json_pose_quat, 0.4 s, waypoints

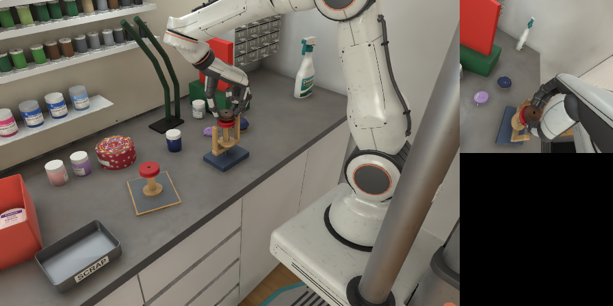R 555 10 185, 0 1 -100, -20 -98 -1, 38, tips 21 36 176, 33 96 178, 8 95 177, -14 58 83, -30 58 75. Base. Camera -167 606 687, 62 -53 -58, -64 -76 0
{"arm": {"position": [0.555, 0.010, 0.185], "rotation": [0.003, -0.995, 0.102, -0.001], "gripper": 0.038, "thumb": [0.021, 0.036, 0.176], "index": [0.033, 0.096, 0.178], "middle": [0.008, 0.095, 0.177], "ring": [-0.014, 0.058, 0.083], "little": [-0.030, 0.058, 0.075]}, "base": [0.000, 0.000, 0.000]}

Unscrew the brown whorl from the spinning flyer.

{"arm": {"position": [0.555, 0.010, 0.186], "rotation": [0.004, -0.951, -0.310, -0.004], "gripper": 0.023, "thumb": [0.024, 0.063, 0.168], "index": [0.032, 0.082, 0.175], "middle": [0.008, 0.082, 0.173], "ring": [-0.014, 0.060, 0.079], "little": [-0.031, 0.060, 0.072]}, "base": [0.000, 0.000, 0.001]}
